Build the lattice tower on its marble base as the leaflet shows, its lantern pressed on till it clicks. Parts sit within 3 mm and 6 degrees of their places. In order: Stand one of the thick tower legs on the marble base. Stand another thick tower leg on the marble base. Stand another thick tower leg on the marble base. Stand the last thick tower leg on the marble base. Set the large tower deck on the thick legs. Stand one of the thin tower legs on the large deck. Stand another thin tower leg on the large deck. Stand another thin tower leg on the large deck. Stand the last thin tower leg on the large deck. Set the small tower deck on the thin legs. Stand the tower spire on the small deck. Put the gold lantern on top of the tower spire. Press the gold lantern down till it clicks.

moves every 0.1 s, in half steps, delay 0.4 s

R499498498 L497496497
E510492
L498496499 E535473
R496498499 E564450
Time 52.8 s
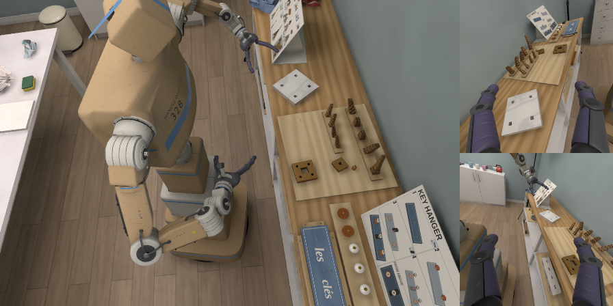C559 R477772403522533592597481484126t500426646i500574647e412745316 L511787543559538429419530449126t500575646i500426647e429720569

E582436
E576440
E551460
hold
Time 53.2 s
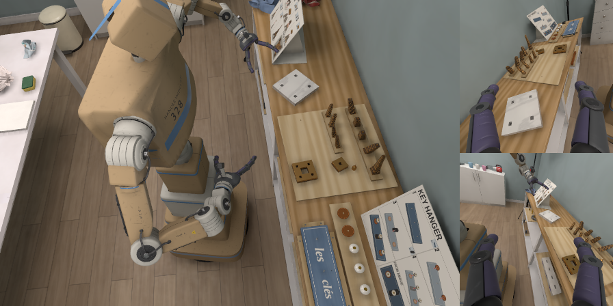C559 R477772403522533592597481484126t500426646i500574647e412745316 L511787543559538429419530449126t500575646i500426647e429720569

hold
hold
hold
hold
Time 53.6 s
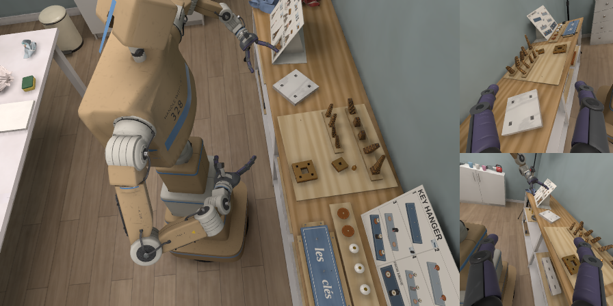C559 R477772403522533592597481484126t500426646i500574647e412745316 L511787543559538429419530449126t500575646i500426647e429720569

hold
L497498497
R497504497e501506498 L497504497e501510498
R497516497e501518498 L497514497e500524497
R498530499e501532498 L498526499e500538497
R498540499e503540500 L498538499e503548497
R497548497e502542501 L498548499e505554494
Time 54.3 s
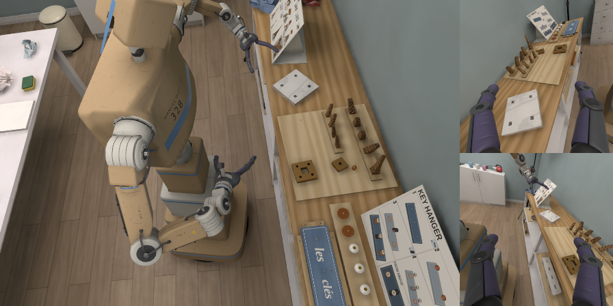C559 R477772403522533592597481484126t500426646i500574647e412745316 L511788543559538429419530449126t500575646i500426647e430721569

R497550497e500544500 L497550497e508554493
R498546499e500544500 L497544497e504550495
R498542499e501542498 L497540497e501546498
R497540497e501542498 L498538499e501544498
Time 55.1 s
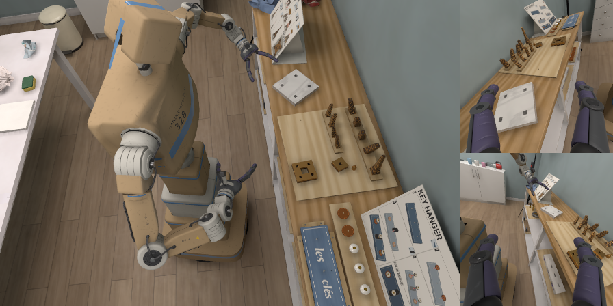C559 R477790403522533592597481484126t500426646i500574647e413762315 L511805543559538429419530449126t500575646i500426647e430740567

R497538497e501540498 L498538499e503544497
R497538497e501542498 L498536499e501544498
R497540497e501542498 L498538499e501546498
R498540499e503542500 L497538497e501546498
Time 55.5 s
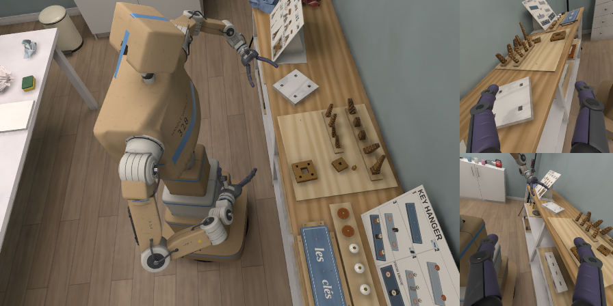C559 R477799403522533592597481484126t500426646i500574647e413771315 L511815543559538429419530449126t500575646i500426647e430750567

R498540499e503542500 L498538499e501546498
R498536499e501542498 L498534499e500544500
R497528497e501538496 L497526497e494542501
R497514497e501524496 L497514497e496528499
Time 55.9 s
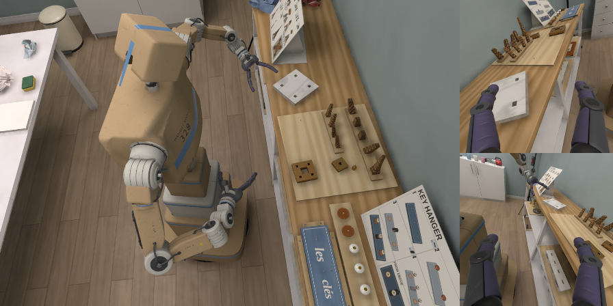C559 R477808402522533592597481484126t500426646i500574647e413780315 L511823543559538429419530449126t500575646i500426647e431760566

Le501510498
hold
hold
hold
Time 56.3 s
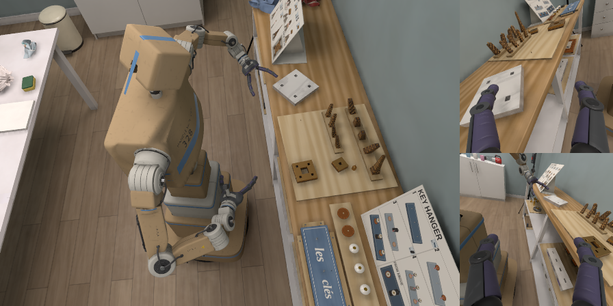C559 R477815403522533592597481484126t500426646i500574647e413787314 L511831543559538429419530449126t500575646i500426647e430768566

hold
L514484483502490501500t500489500i500511500
L532472467500480503500t500488500i500512500
L542460457502472504500t500489500i500511500
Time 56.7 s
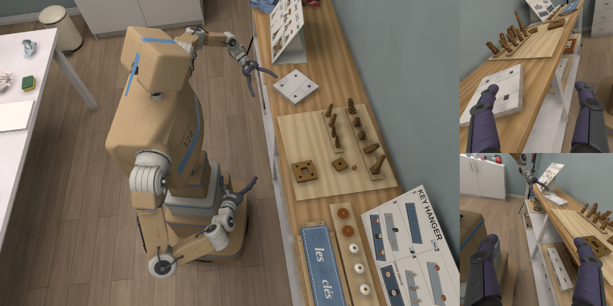C559 R477815402522533592597481484126t500426646i500574647e413787314 L511831543559538429419530449126t500575646i500426647e430768566

L550454451502468507500t500492499i500510499
L554450449502464507500t500494500i500511500
L558450447502464504500t500495500i500511500
L560450445502464504500t500494500i500512500
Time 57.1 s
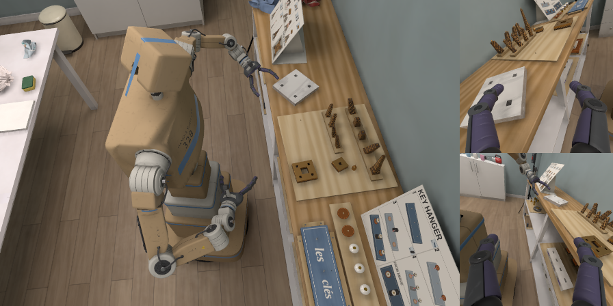C559 R477815402522533592597481484126t500426646i500574647e413787314 L517826537566540436425529440109t500563646i500438647e423773563

L557450446501464506500t500493500i500512500
L554452446501464506500t500492500i500512500
R497498500 L556450443502462507500t500492500i500512500
L558452444502464507500t500492500i500512500
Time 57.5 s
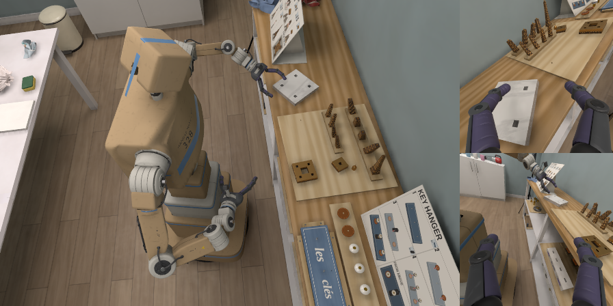C559 R477815402522533592597481484126t500426646i500574647e413787314 L530817527578544456442527423089t500556646i500450647e420782556

L560450445503464505500t500492500i500512500
L557452448503464505500t500492500i500505500
L557450446502464507500t500489500i500505500
L558450444502464507500t500488500i500503500
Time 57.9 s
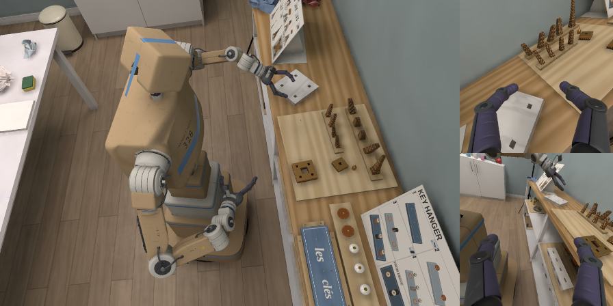C559 R477815403522533592597481484126t500426646i500574647e413787314 L543807516585548477462525411065t500546646i500464647e432789548

L559450442502464507500t500499500
L556454447502464507500t500494499i500513497
L553456453502464507500t500495500i500501500
L548458459503468505500t500491498i500510497
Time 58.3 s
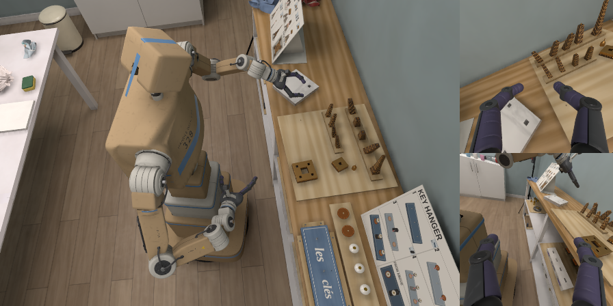C559 R477815402522533592597481484126t500426646i500574647e413787314 L556797505586552500485525404045t500533646i500472647e453793535

L540464463502476504500t500498500i500495501
L520476478500486503500
hold
L497496500
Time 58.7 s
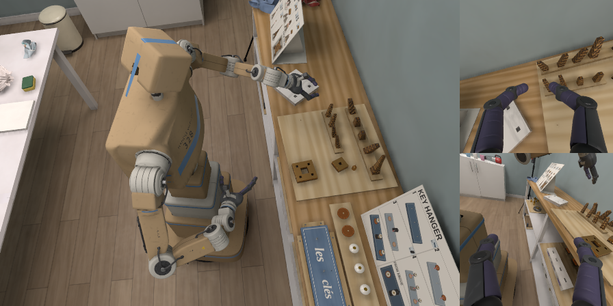C559 R477815402522533592597481484126t500426646i500574647e413787314 L568788495580556522508526404032t500527646i500478646e477779529

hold
hold
hold
hold
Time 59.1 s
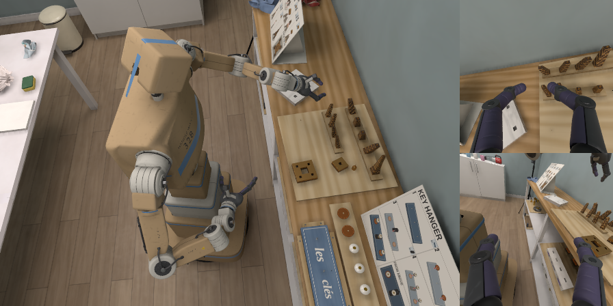C559 R477815402522533592597481484126t500426646i500574647e413787314 L571786492578557527514526405036t500527646i500474646e482775524

L496496502
hold
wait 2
B502499500
B509495500
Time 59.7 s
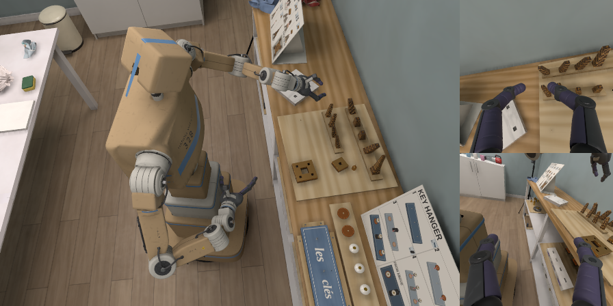C559 R477815402522533592597481484126t500426646i500574647e413787314 L571785492578557527514526404037t500527646i500474646e482775524

B519490500
B529485500
B536481500
B539480500
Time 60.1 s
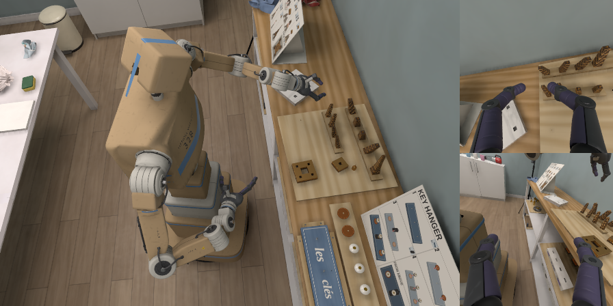C559 R478815402522533592597481484126t500426646i500574647e414787313 L572785492578557527514526404037t500527646i500474646e483775523

B541479501
B540479501
L496496502 B535481500
B529485500
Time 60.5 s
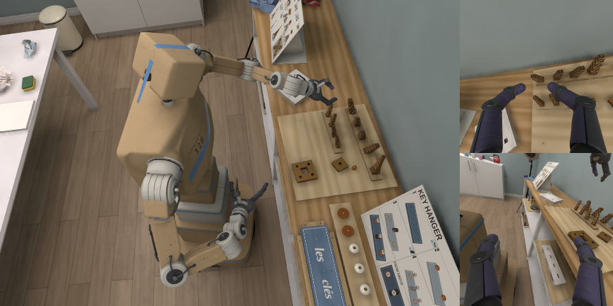C559 R492815392522533592597481484126t500426646i500574647e428787304 L586786482578557527514526404037t500527646i500474646e497775514

B519490500
B509495500
hold
hold
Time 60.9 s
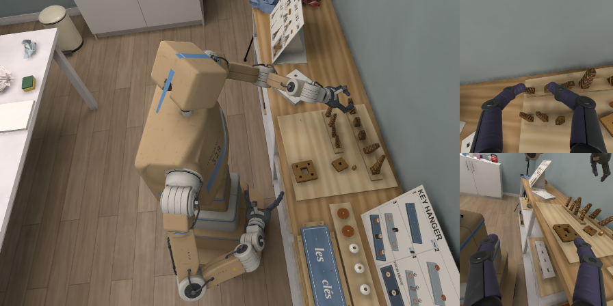C559 R506816383521533592597481484126t500426646i500574647e441787295 L599786473578557527514526405037t500527646i500474646e510775505

hold
hold
hold
hold
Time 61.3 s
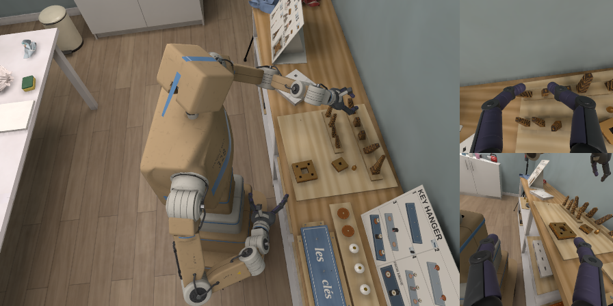C559 R507815382522533592597481484126t500426646i500574647e443787293 L600785472578557527514526405037t500527646i500474646e512775504

hold
hold
hold
L502524501
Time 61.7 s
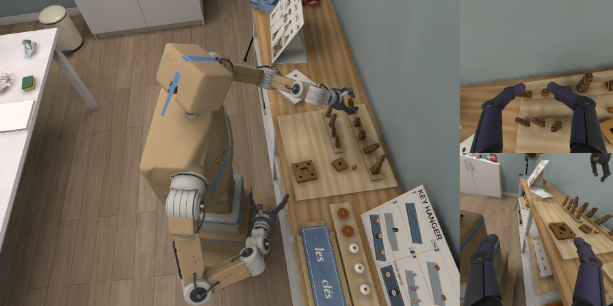C559 R508815382521533592597481484126t500426646i500574647e443787294 L601785472578557527514526405037t500527646i500474646e512775504

L505554504
L508578506
L509590505
L511594506
